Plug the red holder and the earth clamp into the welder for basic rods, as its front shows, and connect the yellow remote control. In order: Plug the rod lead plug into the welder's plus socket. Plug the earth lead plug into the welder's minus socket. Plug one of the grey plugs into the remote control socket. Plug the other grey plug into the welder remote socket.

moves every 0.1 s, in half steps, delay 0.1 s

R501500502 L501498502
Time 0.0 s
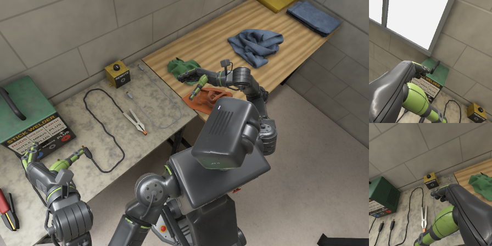C561 R520669385425553460462514591096t515488623i521606624m504606625r487607622l472604602e613699401 L429647304499550586600509496096t515512623i521394624m504394625r487393622l472396602e462682211

B499497496
B496490485
B492481471
B488472458
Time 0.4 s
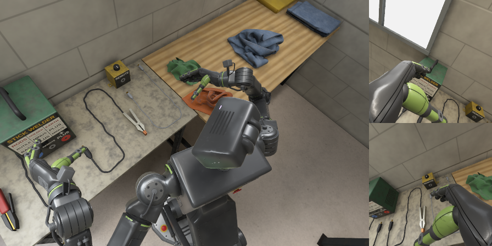C561 R527670387424553464466515593096t515488623i521606624m504606625r487607622l472604602e622699398 L432647309503550586599508492096t515512623i521394624m504394625r487393622l472396602e462682216

B484464446
B481458437
B480455431
B479453428
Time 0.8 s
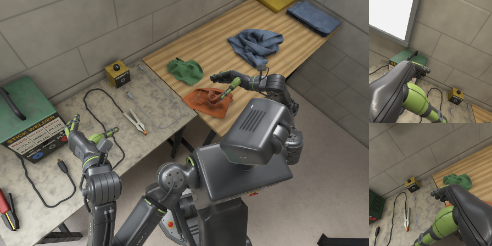C561 R570670389417553480486514598096t515488623i521606624m504606625r487607622l472604602e658699383 L461646333521551584595509471096t515512623i521394624m504394625r487393622l472396602e468682232

B478452426
B479455431
B481459438
B484465447
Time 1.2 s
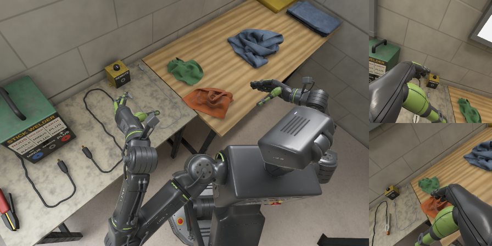C561 R605670383415553496504514599096t515488623i521606624m504606625r487607622l472604602e695699358 L488646348535550579589509454096t515512623i521394624m504394625r487393622l472396602e478682250

B488472457
B492481470
B496491485
hold
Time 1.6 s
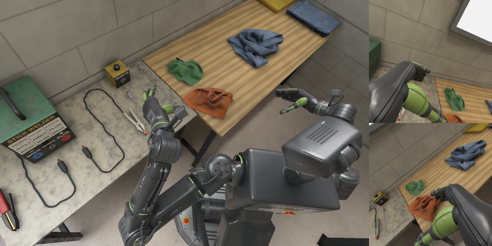C561 R623669377415553504514514598096t515488623i521606624m504606625r487607622l472604602e709699344 L503646353543550575584509446096t515512623i521394624m504394625r487393622l472396602e483682257

hold
hold
hold
hold
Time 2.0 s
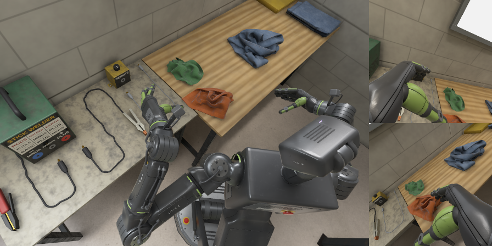C561 R621670377415553504513514598096t515488623i521606624m504606625r487607622l472604602e709699344 L501647354543550575584509446096t515512623i521394624m504394625r487393622l472396602e483682257

hold
Lr500503501
Li501500500m501500500r500525500l501510505
Li502500500m502500500r501555484l504540505
